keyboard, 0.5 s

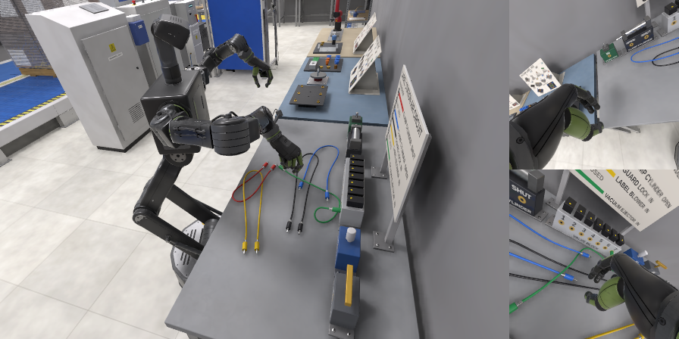R 87 635 818, -1 100 0, 86 0 -51, 25, tips 15 27 124, 24 67 126, 6 67 125, -10 40 66, -21 40 59. L 3 495 1320, 0 100 -1, -100 0 -5, 24, tips 15 -28 124, 24 -66 126, 6 -67 125, -10 -40 66, -22 -39 60. Base. Camera 749, -5 61 79, 100 8 0

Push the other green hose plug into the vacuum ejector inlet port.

R> a6 f8 w60 q32
